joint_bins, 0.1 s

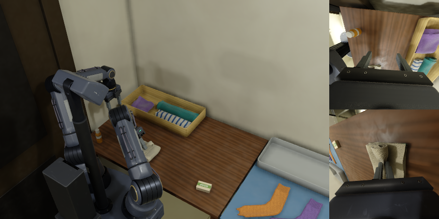R joints -63 74 -23 71 -12 80 52, 390 85 36, -1 -57 -82, -3 82 -57, 8. L joints 28 19 24 91 -26 71 -88, 456 331 185, 0 -6 -100, 100 0 0, 72. Torso joints 493. Base. Camera -607 -828 1376, 62 47 -63, 57 -82 -5

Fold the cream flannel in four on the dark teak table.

128 129 128 126 128 130 128 15 128 128 128 128 128 128 128 166 128 128 128 128
